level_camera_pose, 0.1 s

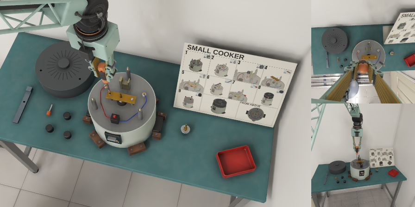R -166 1024 612, 1 100 3, 91 1 -41, 32. Base. Camera 2141, 0 90 44, 100 0 0
R458756403501600503591501459032 B500500500

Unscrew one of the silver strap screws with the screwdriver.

R459757403500600502600500493000
